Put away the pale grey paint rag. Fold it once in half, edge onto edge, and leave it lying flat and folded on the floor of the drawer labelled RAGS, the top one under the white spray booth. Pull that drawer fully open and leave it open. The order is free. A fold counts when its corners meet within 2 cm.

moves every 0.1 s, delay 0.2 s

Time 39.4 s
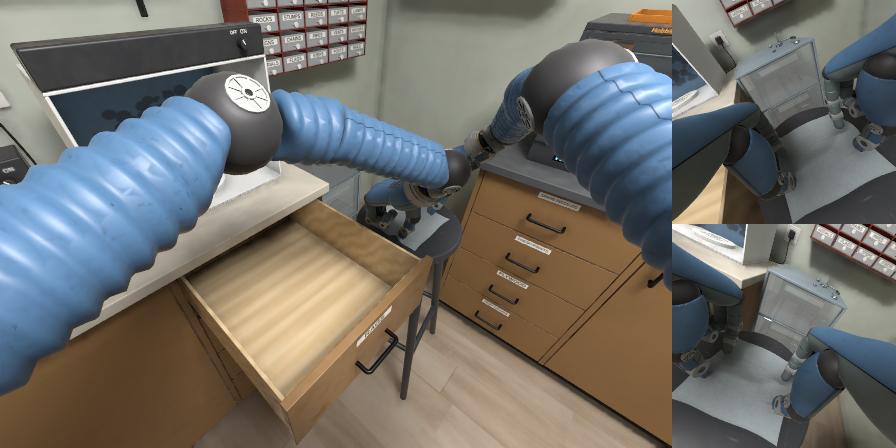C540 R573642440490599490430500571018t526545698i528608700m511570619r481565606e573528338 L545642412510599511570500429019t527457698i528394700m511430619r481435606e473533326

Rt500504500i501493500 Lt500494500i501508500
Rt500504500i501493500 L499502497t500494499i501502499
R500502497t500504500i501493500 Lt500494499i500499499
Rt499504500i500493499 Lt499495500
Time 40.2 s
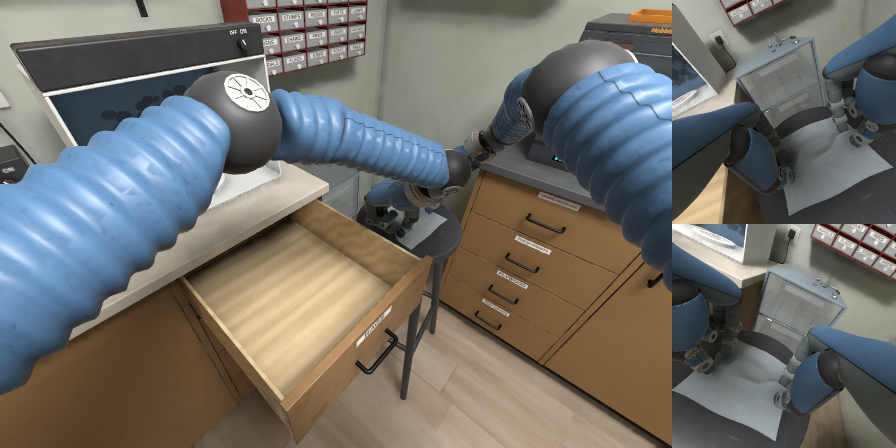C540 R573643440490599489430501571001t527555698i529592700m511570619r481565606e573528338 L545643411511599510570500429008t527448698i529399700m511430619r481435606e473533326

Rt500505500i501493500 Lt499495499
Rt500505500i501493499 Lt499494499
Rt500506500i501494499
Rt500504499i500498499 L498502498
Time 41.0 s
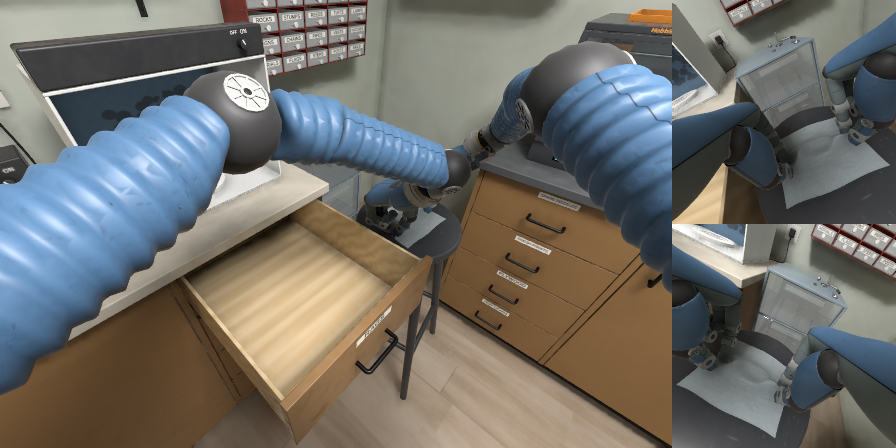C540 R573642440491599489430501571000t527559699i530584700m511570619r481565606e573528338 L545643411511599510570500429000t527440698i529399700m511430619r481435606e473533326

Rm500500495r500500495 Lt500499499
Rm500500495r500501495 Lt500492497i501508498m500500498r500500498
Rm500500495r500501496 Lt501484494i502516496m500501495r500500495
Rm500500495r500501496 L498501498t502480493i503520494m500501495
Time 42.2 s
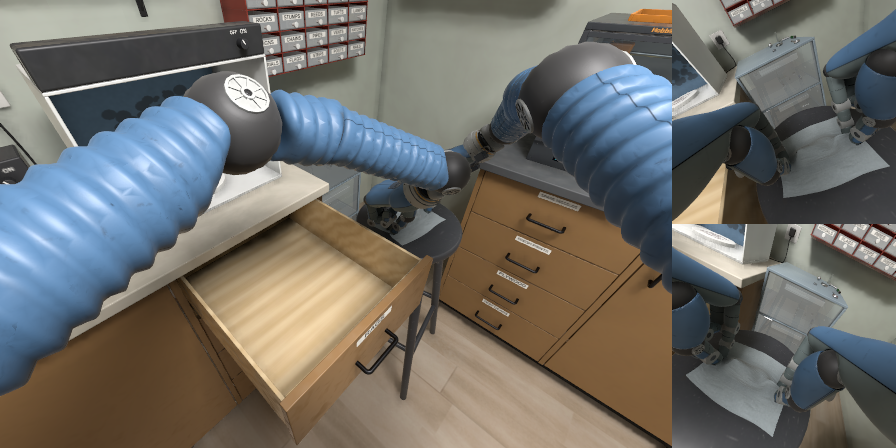C540 R573642440491599489430501571000t527559699i531583700m511572601r481569590e573528338 L544643411510599511570500429000t527428695i530408698m511430607r481434595e473533326

Lt499515503i502495500
Lt500518503i502495500
Lt501519503i502494501
Lt501519503i502492502
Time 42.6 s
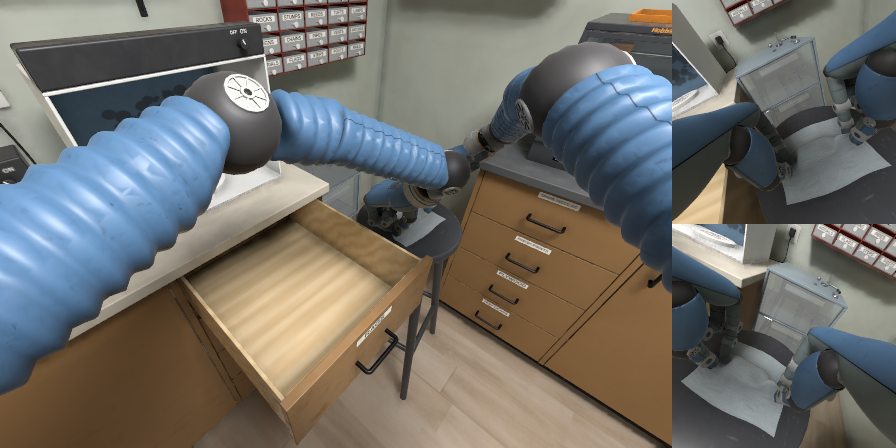C540 R573642440491599489430501571000t527559699i531583700m511572601r481569590e573528338 L544643411510599511570500429000t527441697i533402697m511430606r482434593e473533326

Lt501519502i503492501
Lt500519502i502493501
Lt499518501i501493501
Lt498517500i500492501
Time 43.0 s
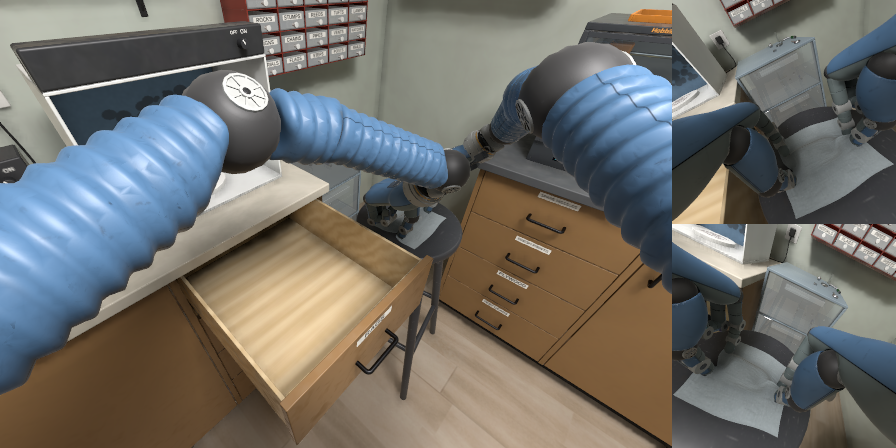C540 R574642440491599489430501571000t527559699i531583700m511572601r481569590e573528338 L544642411510599510570500429021t528458699i536393699m511430606r482434593e473533326

Lt498515499i500493500
Lt498513499i500494500
Lt499511498i501493500
Lt499509498i501493500
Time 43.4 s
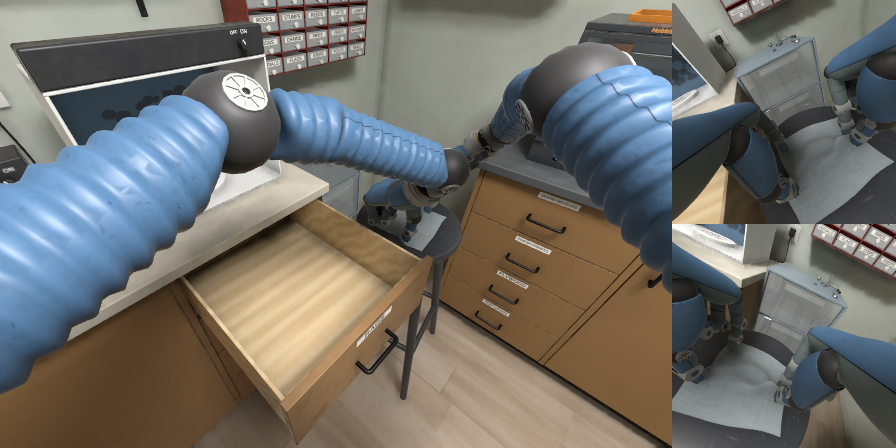C540 R573642440491599489430501571000t527559699i531583700m511572601r481569590e573528338 L544643411511599510570500429041t526474699i536384700m511430606r482434593e473533327

Lt499503498i500493500
Lt500495499i500496500
Lt499488500
Lt498491501
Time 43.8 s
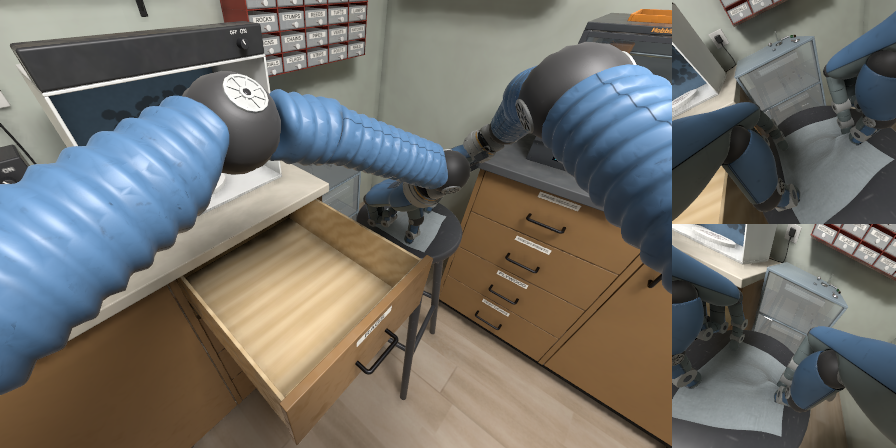C540 R573642440491599489430501571000t527559699i531583700m511572601r481569590e573528338 L544643411511599510570500429052t526481697i537376700m511430606r482434593e473533326

Lt497493501
R500501497 Lt497493501
Rt498500498i501505502 Lt498492501
Rt498494499 Lt499492501
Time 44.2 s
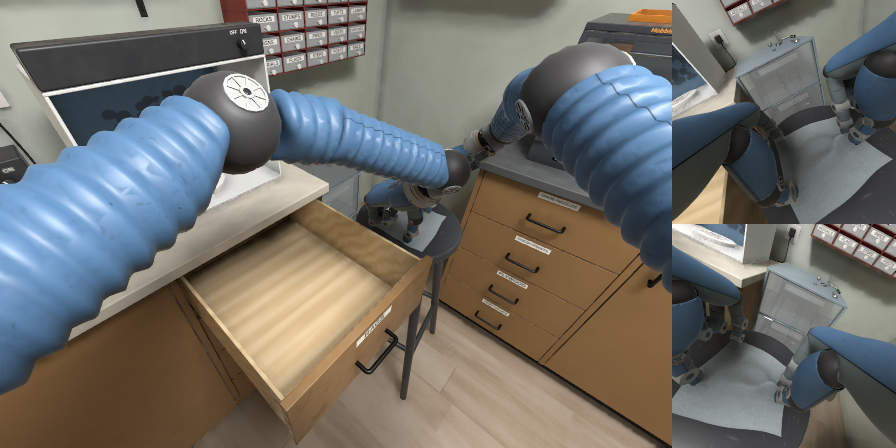C540 R573642440491599489430501571000t527559699i531583700m511572601r481569590e573528338 L545643411511599510570499429045t524474698i537375700m511430606r482434593e473533326

Rt498493500 Lt499493500
R500501498t497488501i501504501 Lt499495499
Rt497488501i501504501 Lt498499498
Rt497488500i501504501 Lt498503498
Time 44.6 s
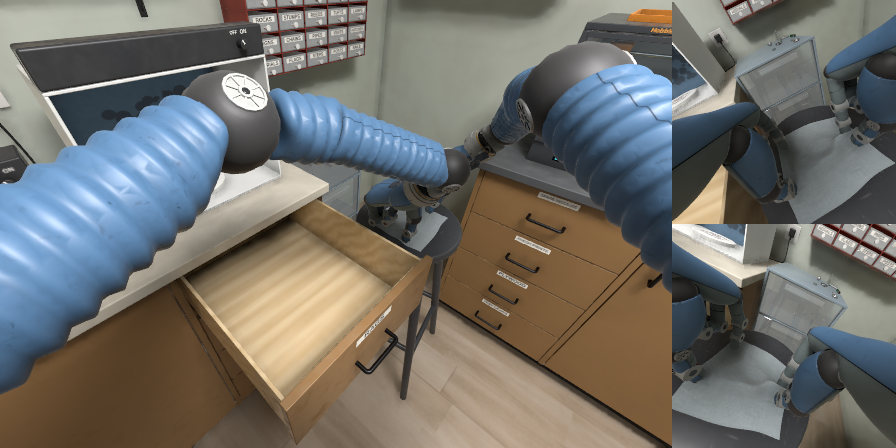C540 R574643440491599489430501571000t526554698i532586701m511572601r481569590e573528338 L545643411511599509570499429041t523469699i537375700m511430606r482434593e472533327

Rt497488500i501504501 L498501499t497506497
Rt498487500i502504501 Lt497507498
Rt498486500 Lt497506499
Rt498488500i502504501 Lt499500501
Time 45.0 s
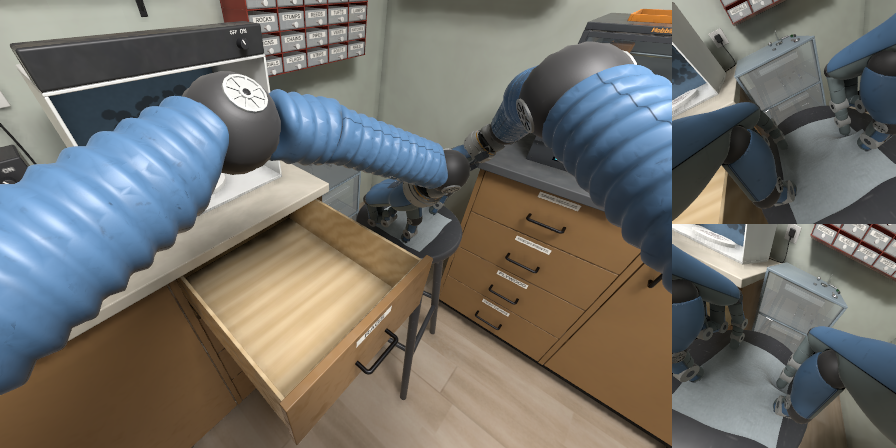C540 R574642440491599489430501571014t523540699i533588702m511572601r481569590e573528338 L544643411511599510570499429044t522473696i537375700m511430606r482434593e473533326

Ri501504501 Lt500494502
R499501497t499497500i501504501 Lt499494502
Rt499500499i500504501 Lt499493501
Ri500504501 Lt499492501
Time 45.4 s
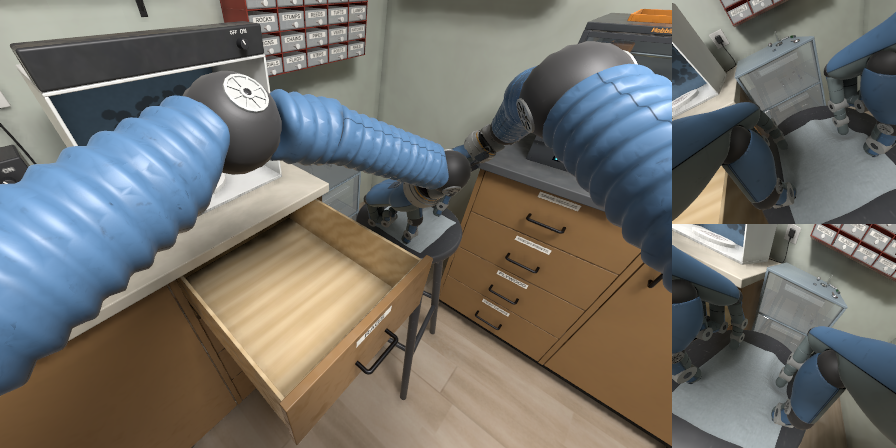C540 R574642440490599489430501571027t521528699i535589702m511572601r481569590e573528338 L544643411511599510570500429046t520474697i537375700m511430606r482434593e473533326

Ri500504501 Lt500491500
Rt500501500i501504501
Lt501496499
Ri500504501 Lt501500499
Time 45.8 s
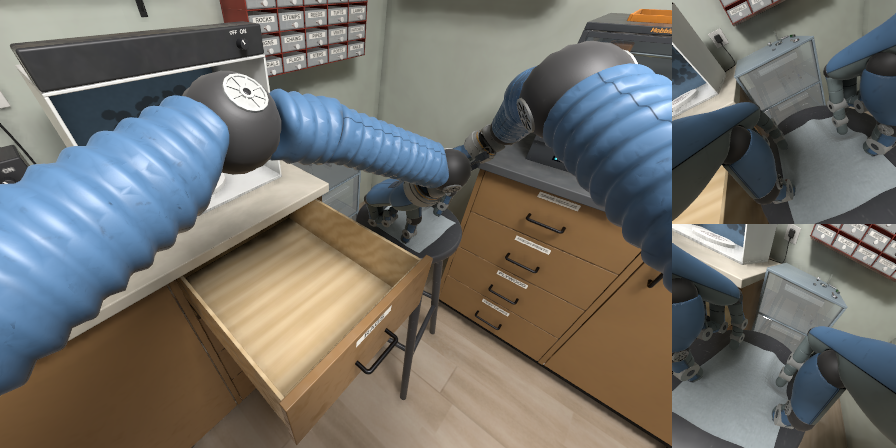C540 R574642440490599489430501571027t521528698i535590702m511572601r481569590e573528338 L545643411511599509570499429041t520469698i537375700m511430606r482434593e473533327

Ri500504501 Lt501505499
Lt500508499
Lt500509499
Lt499509500
Lt499503500
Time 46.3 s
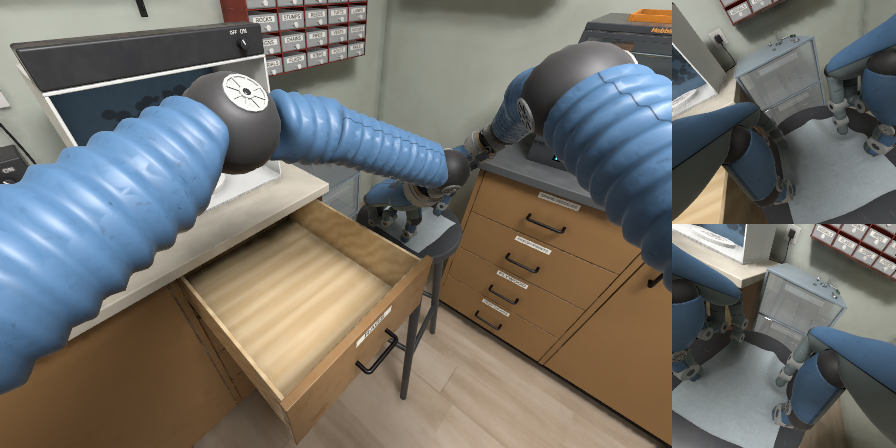C540 R574642440490599489430501571027t521529698i536591702m511572601r481569590e573528338 L544643411511599510570499429043t520471697i537375700m511430606r482434593e473533327

L499500498t500495501
Lt500492501
Lt500492501
Ri500504501 Lt500491501
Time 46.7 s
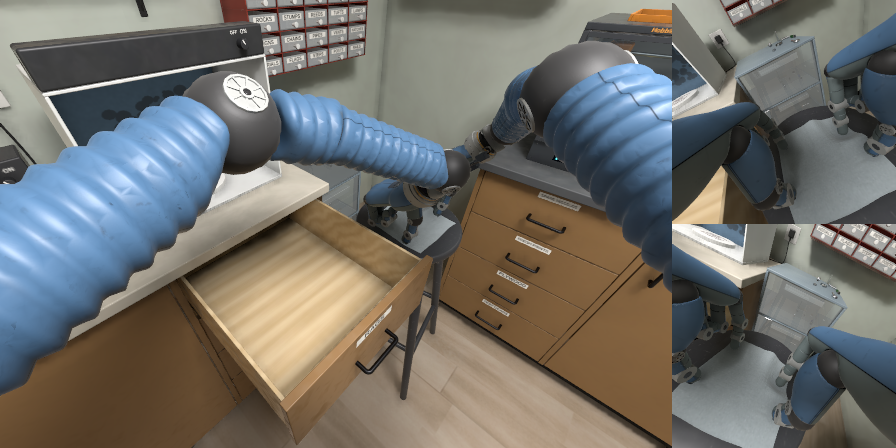C540 R574642440490599489430501571027t521529698i536591702m511572601r481569590e573528338 L544643411511599510570500429047t520476697i537375700m511430606r482434593e473533326

Ri500504501 Lt501491500
Lt502492500
Lt502496499
Lt502501499
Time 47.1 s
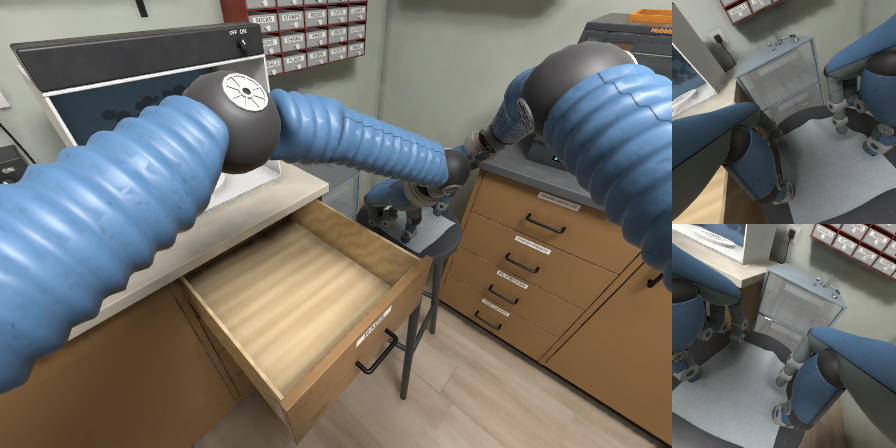C540 R574642440490599489430501571027t521529698i536591703m511572601r481569590e573528338 L545643411511599509570499429041t520469698i537375700m511430606r482434593e472533327

R498502498499500499500i500504501 Lt502506499
R497501500498500497500 Lt501510499
R496501501497500496500 Lt500511500
R494501502 Lt500507500
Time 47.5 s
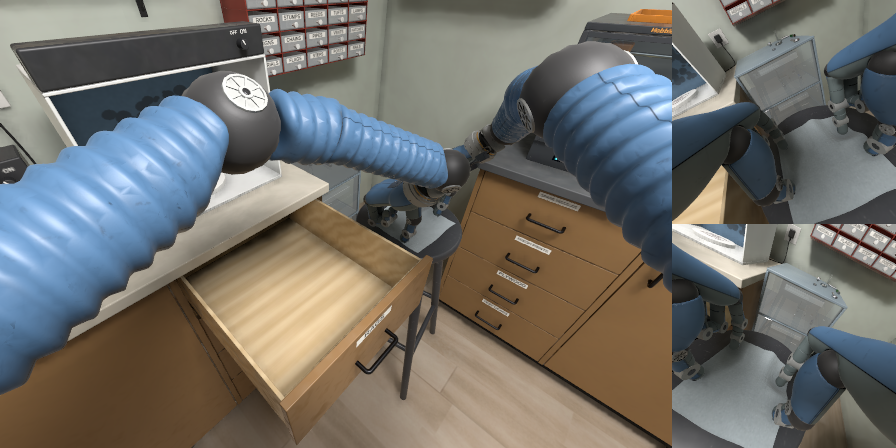C540 R574642440490599489430501571027t521529698i536591703m511572601r481569590e574528338 L544643411511599510570499429041t521469697i537375700m511430606r482434593e472533327

R494501502498500498500 Lt499499501
R494501502 Lt500492501
R494501502 Lt499491501
R494501503 Lt499491501
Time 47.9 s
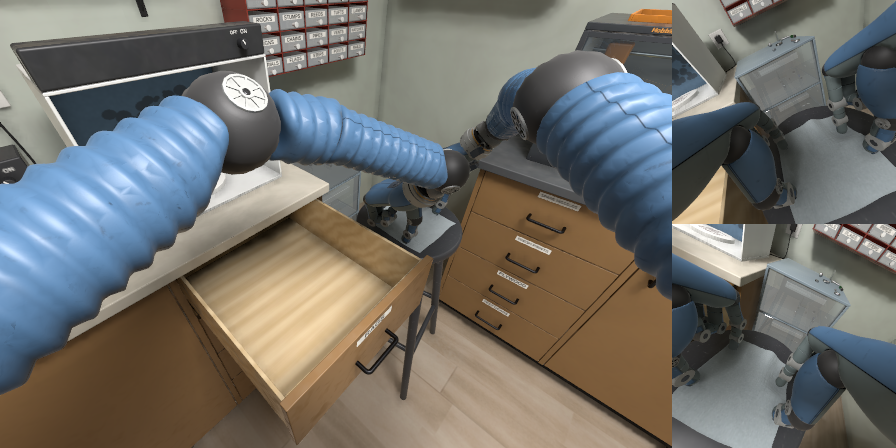C540 R573642441493599486430505571027t521529698i536591703m511572601r481569590e573531338 L544643411511599510570500429047t521475697i537375700m511430606r482434593e473533327

R494500502 Lt500492500
R495499501 L497499500t501494500
R497497500 L498497499t501498499e501513501
R498493499502501501500i500504501 L498493499t501502499e500513502
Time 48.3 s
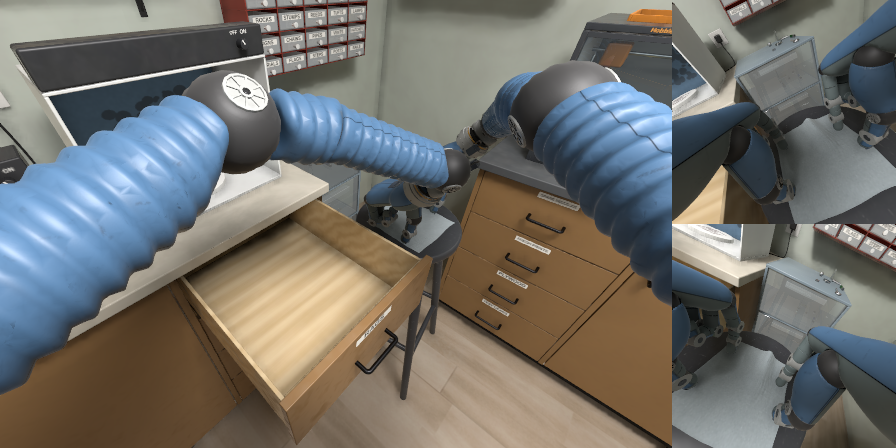C540 R571642443494599485430506571027t521529698i536591703m511572601r481569590e573533339 L545643411511599510570499429041t520469698i537375700m511430606r482434593e472533327

R499490497i500504501 L499489498t500505499e498511502
R501487495503500502500i500504501 L499486499
R503487494503500502500i500504501 L499487499
R503491495i500504501 L499491499
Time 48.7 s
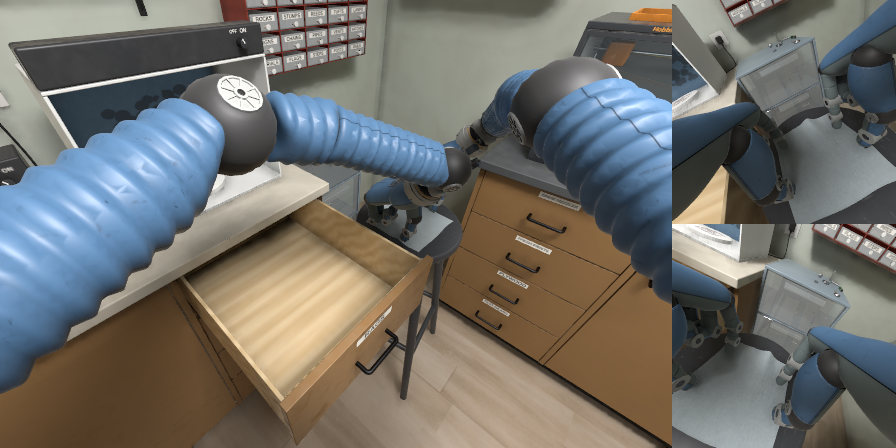C540 R570641443493599487430504571029t521529698i536596704m511572601r481569590e572531338 L544641410510599510570500429041t521470697i537375700m511430606r482434593e471534327

R501495496i500504501
Ri500504501
Ri500504501
Ri500504501
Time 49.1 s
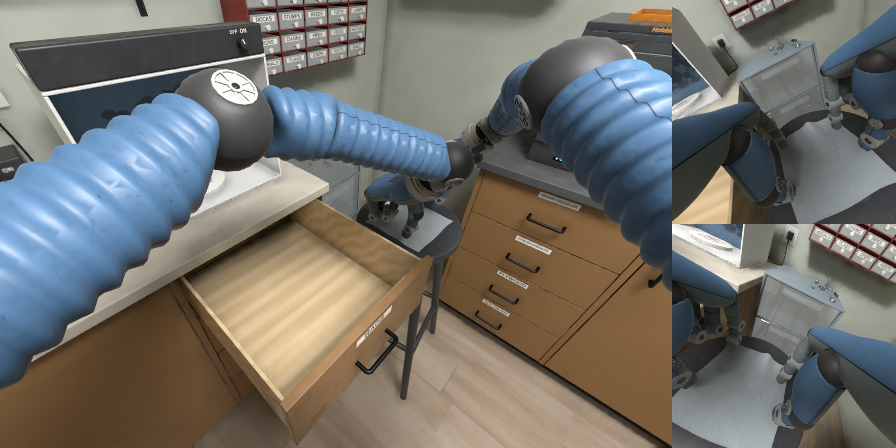C540 R571638442491599490430501572031t521529698i536600704m511572601r481569590e572527338 L544638411510599510570500429043t521471697i537375700m511430606r482434593e470533327

R499498498500499500500t505516500i494502496m500499513r500497512 Lt505496501i489502500m500500514r500501513
R500498496t505507500i493508495 Li489508500
R500498495500498500500t505501500i494515497m500500511 L500498499i492509500
R501498493500497500500t502494500i496513498m499499508r500499507 Lt502495500i499501500m500499502r500500502
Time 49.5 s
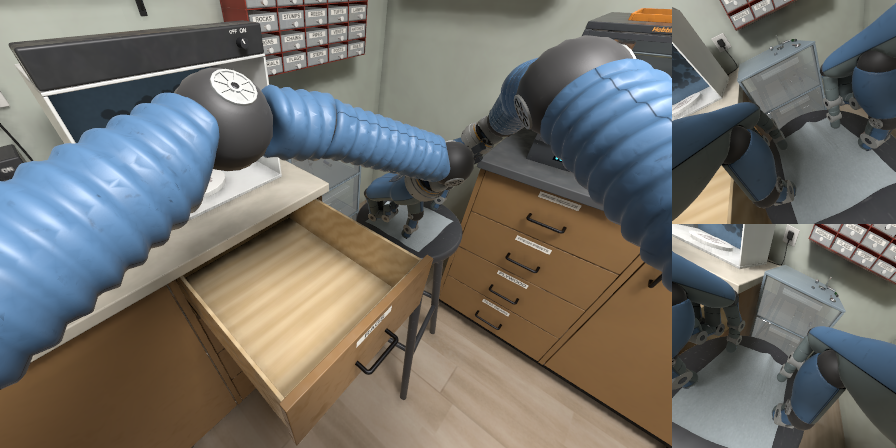C540 R571638442491599489430501571029t522532698i534604705m511571604r481568592e572527337 L544638411510599510570500429042t522471697i534375700m511431609r482435596e470533327

R500498492500496500500i497506499 L501499499t501499500i500502500m500499501r500500501
R501499492500496500500m500500503 L500499499
R501499493500496500500m500500501
R501498494 Lt500501500
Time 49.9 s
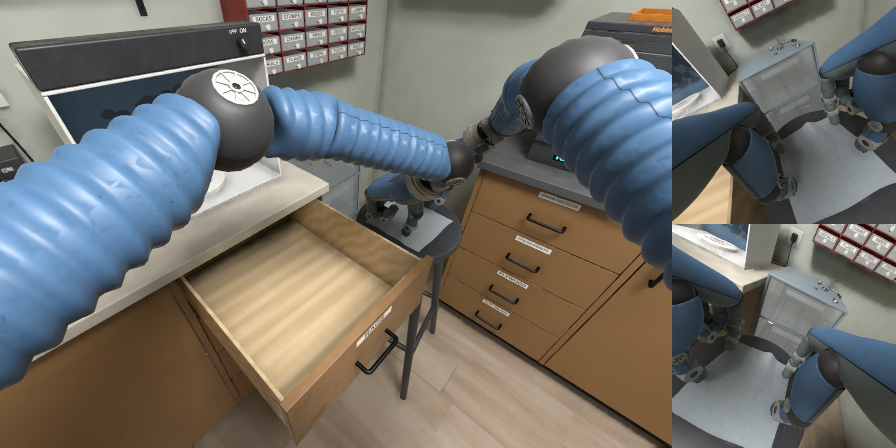C540 R572638441491599489428501569034t526533698i527617700m510570619r481565605e572527337 L545638411510599510570500429035t526466698i527380700m511430619r482436606e471533327

R500498494500498500500 L500498499500499500500
hold
hold
hold
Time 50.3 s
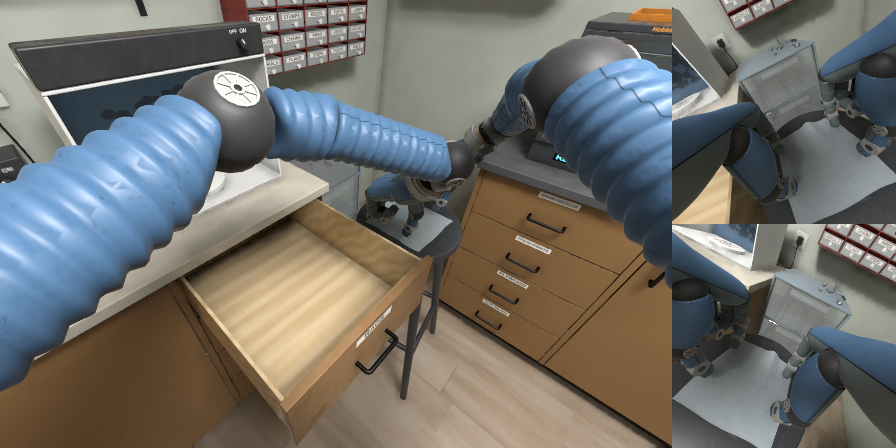C540 R573639439492599489425501566035t526533698i527617700m511570620r481565606e573527337 L545638411510599510570500429035t527467698i527382700m511430620r482435607e471533327

hold
R499502498 L498503498
R499507499 L498509498
R499509499 L498511498500501499500
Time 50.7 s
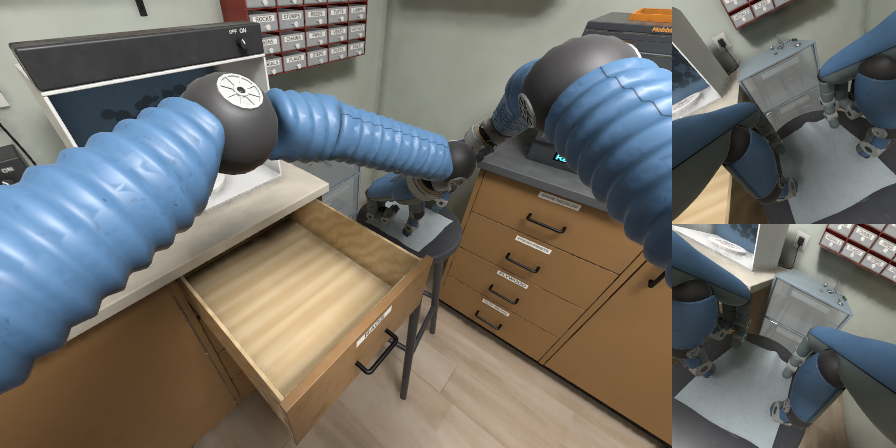C540 R572639439491599489425501566035t526533698i527617700m511570620r481565606e573526337 L545638411510599510571500429035t527467698i527382700m511430620r482435607e472534327

R499507499500500501500 L499509499
R499503498 L499505499
R499501498 L499503498
R500502498 L499502498
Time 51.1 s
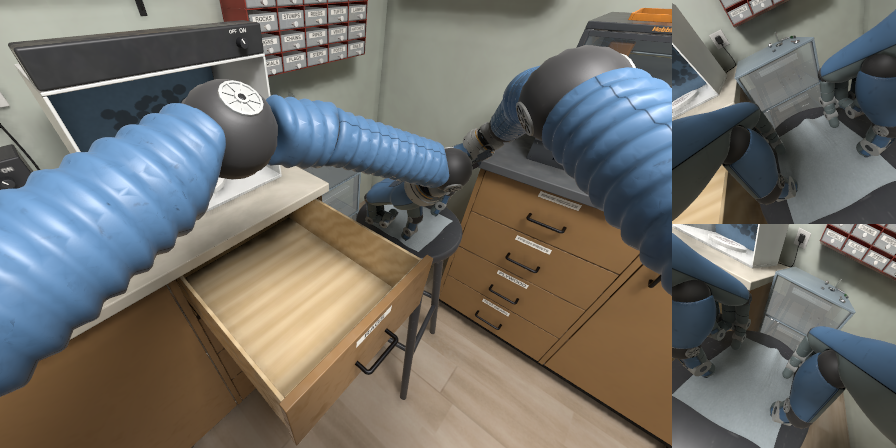C540 R572642439491599488425501566035t526533698i527617700m511570620r481565606e574529338 L545642411511599510570500429035t527467698i527383700m511430620r482435607e471536327

R500503498 L499503498
R500504498500501499500
R501504499500503499500 L499502498t499501500i500501500
R503503500499504499500
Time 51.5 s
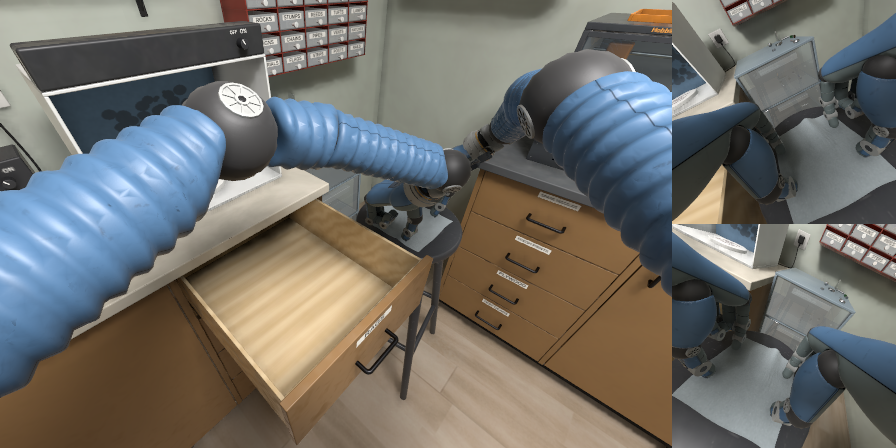C540 R572642439490599489425500566035t527533698i527617700m511570620r481565606e575530338 L545643411511599510570499429035t527467698i527383700m511430620r482435607e471536327

R504503501499506499500i499500500
R505503501500506499500 Lt499501500
R505502500500506499500
R503502499500503499500i499501500 Lt499501500
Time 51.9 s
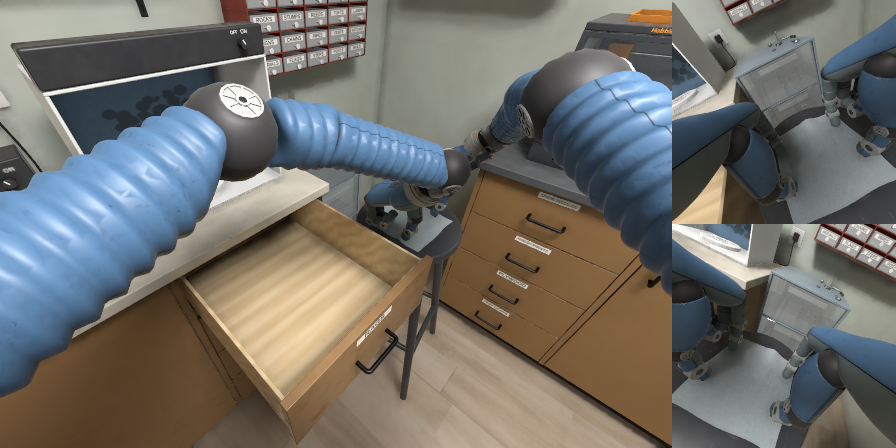C540 R573642440490599489428500569035t527532698i527616700m511570620r481565606e574530339 L545643412511599510570499429035t527467698i527383700m511430620r482435607e471536328

R501502498500500499500
R500502497500498499500
R500501497t498500500
Ri499501500
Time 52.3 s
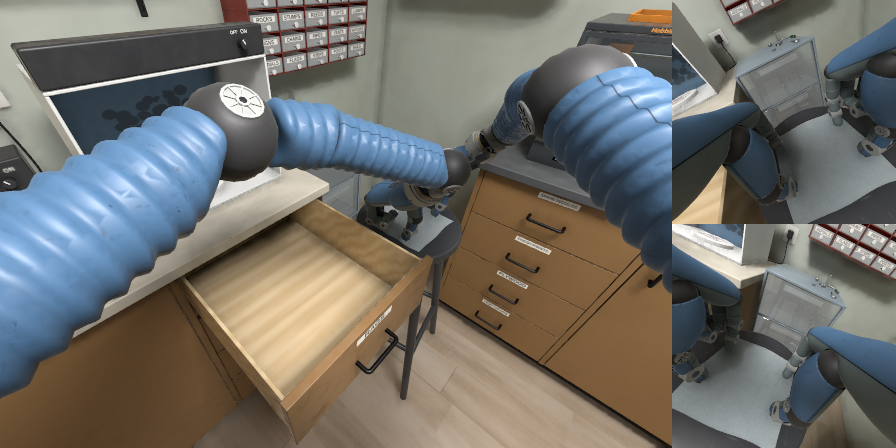C540 R574642441489599489430500571034t528533698i527616700m511570620r481565606e574529338 L545643412511599510570500429035t527467698i527383700m511430620r482435607e471536328

Li499501500
Rt498500500
hold
Lt499501501
Rt498502500 Lt499499501i500503500
Rt499506500i500496500 Lt500495500i501505500
R500502498t500506500 L499502498t500494500i501505500
Rt500506500 L499501498t500493500i501505500
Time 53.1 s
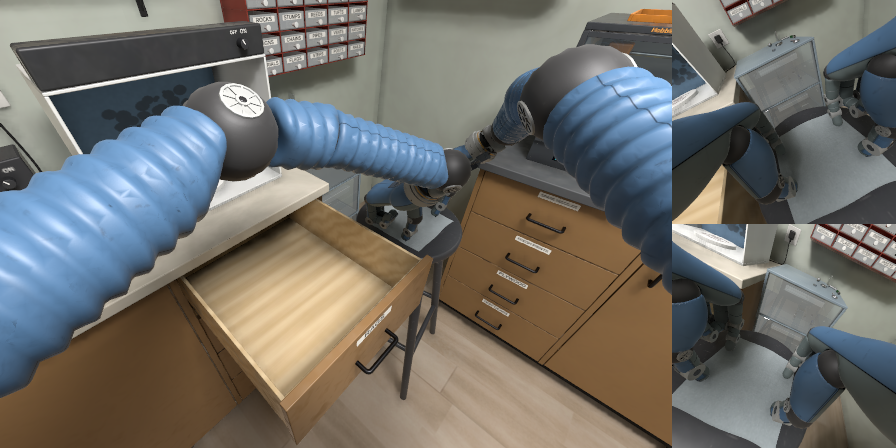C540 R574642440490599489429500571034t526533698i527617699m511570620r481565606e574529338 L545643411511599510570499429034t527466698i527384700m511430620r482435607e471536327

Rt500505500i500495500 Li500506500
Rt500505500 L498502499t500493499i500505500
Ri501495500 Lt500493499i500505500
Rt500504500i501495500 Li501506500
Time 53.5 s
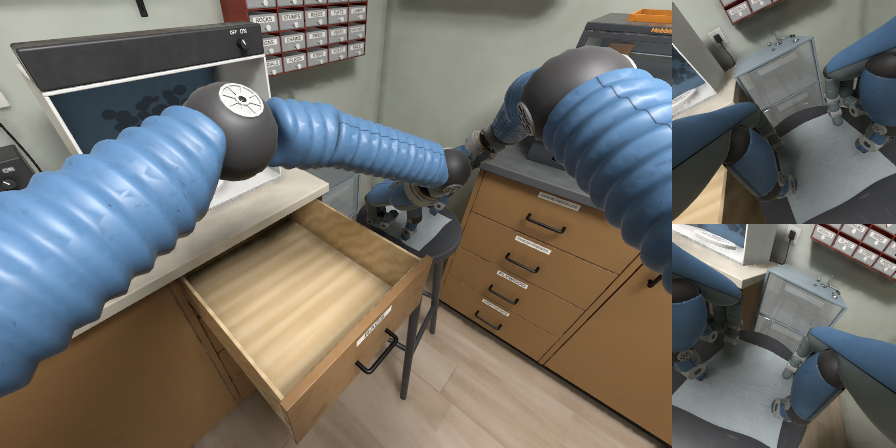C540 R574642441490599489429500571027t526540698i527615700m511570619r481565606e574529338 L545643411511599510570499429028t527463699i528389700m511430620r482435607e471536328

R500501497t500504500i501495500 L499501498t500496500i501505500
R500502497t500505500i500495500 Lt500496500i501506500
Rt500505500i500495500 Lt499496500i500506500
Rt499505500i500495500 L499502498t499495500i500506500
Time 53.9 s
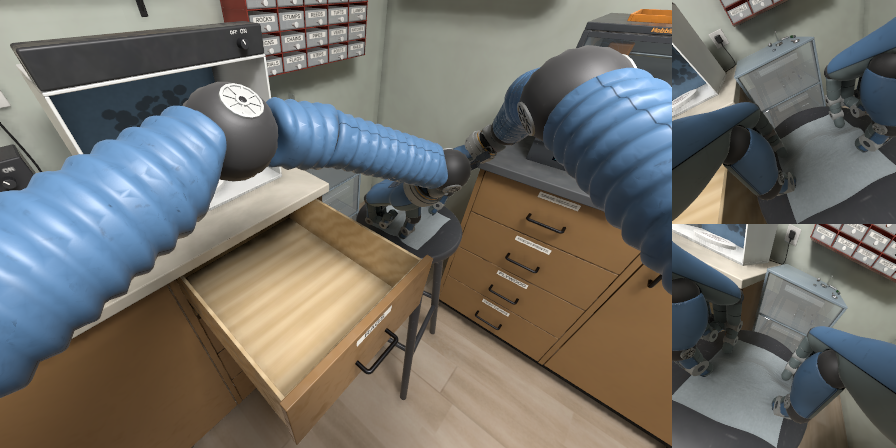C540 R574642441490599489429500571021t527544698i528610700m511570619r481565606e574529338 L545643412511599510570500429020t527457698i528394700m511430620r482435607e471536327

Rt499505500i500494500 Li500506500
Rt499505500i500494500 Lt500494500i501507500
R500502498t500505500i501494500 L498501498t500494500i501507500
Rt500506500i501494500 Lt500494499i501508499
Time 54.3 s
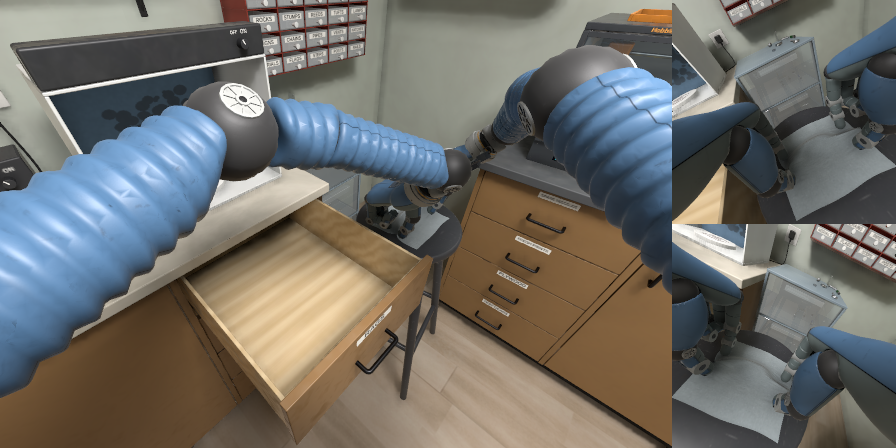C540 R574642440490599489429500571013t527549698i528605700m511570619r481565606e574529338 L545643411511599510570499429013t526454698i529401701m511430620r482435607e471536327

Rt500506500i501494500 L499502498t500493499i501508499
Rt499506500i500494500 Li501506500
Rt499506499i500494499 Li501505500
Rt499506499i500494499 Lt500494500i501506500
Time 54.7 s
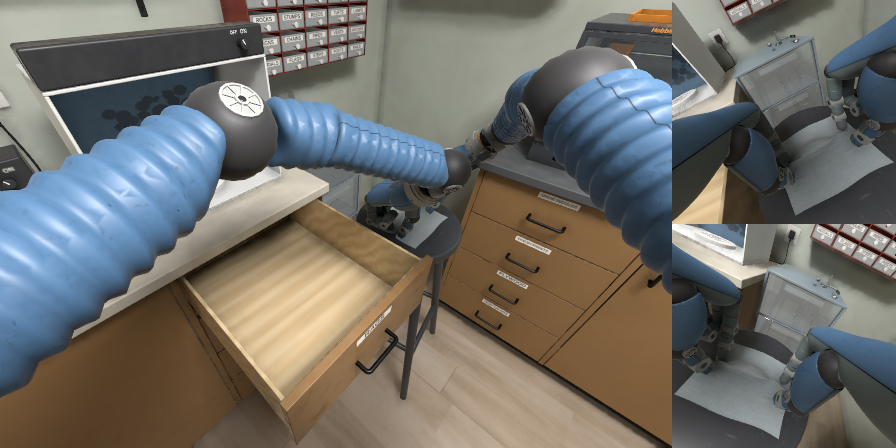C540 R574642441490599489429500571004t527555699i529599700m511570620r481565606e574529338 L545643411511599510570499429004t527449698i530409700m511430620r482435607e471536327

Rt499506499i501494500 L498501498i500506499
Lt500494500i501507499
Rt499504500i500495500 Lt499493499
Rt500504500i501494500 Lt499492499
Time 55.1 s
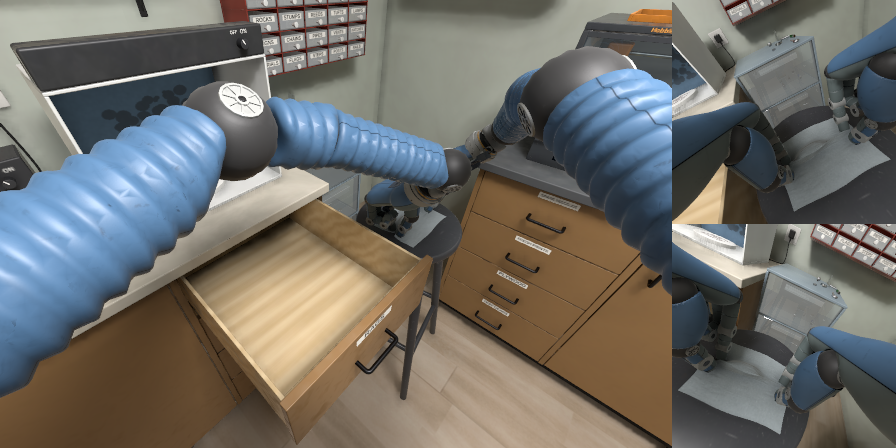C540 R574642441490599489429501571000t527561698i530592700m511570620r481565606e574529338 L545643411511599510570499429000t527445699i530415701m511430620r482435607e471536328

Rt500504500i501494500 Lt499495499
R500502497t500506499i500498499 Lt500486496i501510497m500500497r500500497
Rt500509497i501490497m500500499 Lt501478493i503518493m500501495r500500495
Rt501517495i503481494m500500495r500500496 Lt502472491i504522491m500501495r500500495
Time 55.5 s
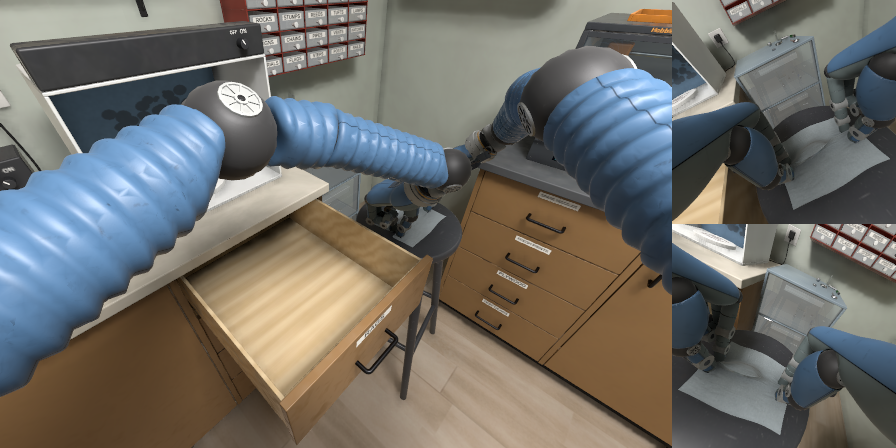C540 R574642441490599489429500571000t527562699i530589702m510570620r481565606e574529338 L545642411511599510570499429000t527444699i531418700m511430620r482435607e471536328

Rt502526491i504474491m500499495r500500495 Lm500500495r500500495
R500502497t502528491i504474491m500499495r500500495 Lm500500495r500500495
Rm500500495r500500495 Lm500500495r500499495
Rm501500495r500501495 Lm500500495r500499496
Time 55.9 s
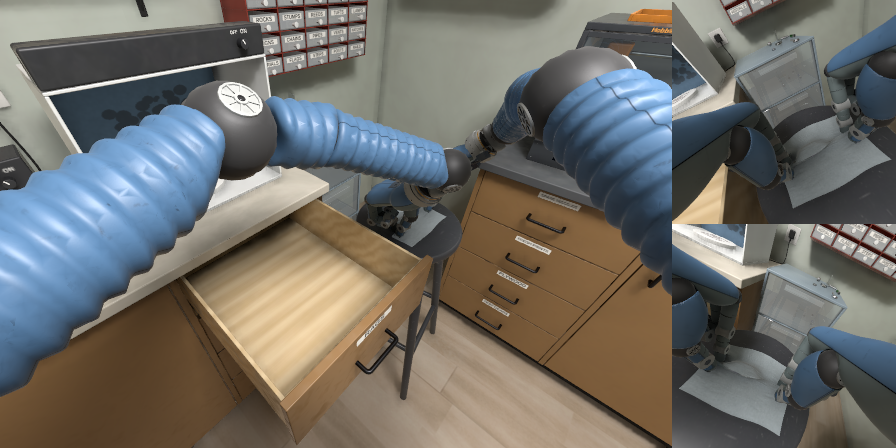C540 R574642441490599489429501571000t527562699i530587701m511570616r481565603e574529338 L545643411511599510570499429000t528442699i532419700m511430614r482435601e471536328

Rm501500495r500501496 Lm500500495r500499496
R500496498i505473490m500500495r500501496 L497496499m500500495r500499496
R500489498m500500495r500501496 L497488499m500500495r500499496
R500476498m500500495r500501496 L497475498m500499496r500498497
